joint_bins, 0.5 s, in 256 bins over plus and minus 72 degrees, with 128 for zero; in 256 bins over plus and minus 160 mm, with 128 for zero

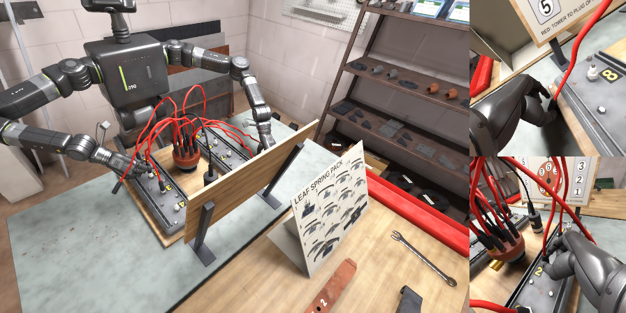R joints 71 74 -90 120 85 -22 47, 412 -170 127, -10 68 -72, 99 16 2, 2, tips 16 35 123, 16 60 124, 7 45 63, -10 43 56, -22 42 51. L joints 80 45 -97 69 84 -35 26, 627 269 41, -2 -20 -98, -99 11 0, 17, tips 15 -24 124, 15 -69 125, 7 -43 74, -10 -41 66, -21 -39 60. Torso joints 326. Base. Camera 1071 -338 764, -52 51 -68, 66 75 5

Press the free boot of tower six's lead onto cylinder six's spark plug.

125 127 127 127 127 131 127 0 127 128 129 128 128 128 128 128 128 128 128 128 128 128 128 127 127 128 128 126 129 130 0 129 116 126 130 141 125 128 128 127 128 128 127 128 127 126 128 128 128 128
